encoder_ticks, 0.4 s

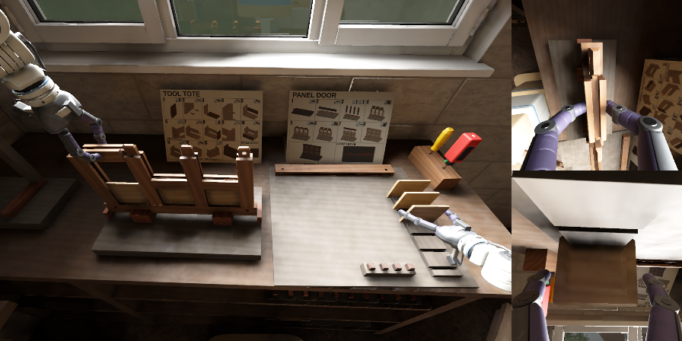R joints 38 66 -101 70 36 -6 2, 475 -544 77, 89 -1 -45, 1 100 0, 126, tips 0 -74 146, 0 74 147. L joints 123 36 -130 71 -68 31 -57, 501 380 326, 15 -10 -98, 99 -1 16, 19, tips 0 17 145, 0 -19 146. Torso joints 617. Base. Head 0 46. Camera 96 -2 668, 69 0 -72, 0 -100 0
2476,2795,903,2843,2456,1980,2067,126,0,-74,146,0,74,147,3450,2459,564,2850,1269,2405,1395,19,0,17,145,0,-19,146,617,0,0,2048,2047,2569

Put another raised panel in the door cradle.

2477,2796,903,2845,2456,1979,2066,93,0,-52,149,0,43,150,3389,2501,584,2913,1330,2314,1429,5,0,-12,129,0,27,116,617,0,0,2048,2047,2569
